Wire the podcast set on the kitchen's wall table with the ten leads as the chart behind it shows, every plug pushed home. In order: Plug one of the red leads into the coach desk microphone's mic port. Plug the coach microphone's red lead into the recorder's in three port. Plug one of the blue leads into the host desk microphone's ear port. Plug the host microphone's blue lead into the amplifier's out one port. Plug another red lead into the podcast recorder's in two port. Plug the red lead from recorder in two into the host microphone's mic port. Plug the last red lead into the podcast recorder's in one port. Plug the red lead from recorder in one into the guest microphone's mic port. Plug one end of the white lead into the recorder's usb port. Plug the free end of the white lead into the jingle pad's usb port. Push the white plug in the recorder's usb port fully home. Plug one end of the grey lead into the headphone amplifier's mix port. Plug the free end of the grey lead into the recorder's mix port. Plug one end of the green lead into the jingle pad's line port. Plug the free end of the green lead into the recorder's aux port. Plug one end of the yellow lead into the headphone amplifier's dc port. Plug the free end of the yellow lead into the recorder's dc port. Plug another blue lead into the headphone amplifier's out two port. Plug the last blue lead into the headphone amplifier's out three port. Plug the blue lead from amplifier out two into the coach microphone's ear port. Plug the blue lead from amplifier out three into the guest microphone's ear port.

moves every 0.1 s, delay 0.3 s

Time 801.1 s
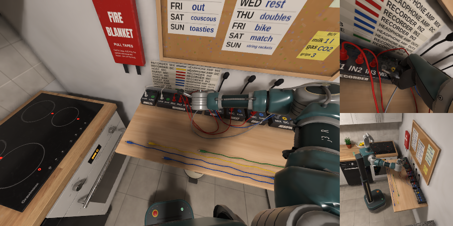C551 R542634371501598518551484584003t515533624i516556625m507545563r490543556l478542551e595557303 E493552

R500506498501500502500i501496499m500499503r500499503l501499503
R500504498503500505500t501504499m500499503r500499503
R501505497506499510500i500497499m500499503l500499502
R502505497508497514500i500497499r500499502l500499502
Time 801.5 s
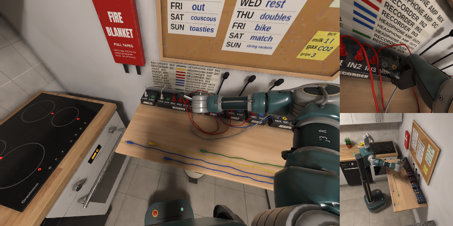C551 R543638371500598518552484584004t514532624i516556625m507545564r490542557l479541552e595558303 E493552

R502505497509496516500m500500502
R502506497509496516500i500498500r500500502
R502506497510497517500m500500502r500500501
R502506497510497517500t500504499l501500501
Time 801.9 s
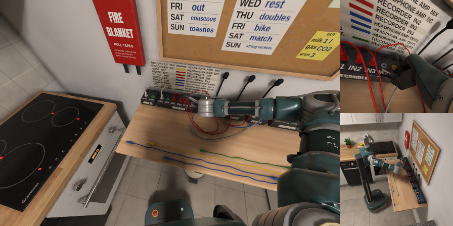C551 R544638371485595527552484584003t515531624i516556625m507543567r490541560l478540555e600560299 E493552

R502507497509497517500
R501507497509496516500r500500501e511510482
R501507497508496515500e508510485
R500507497507497513500e507511486
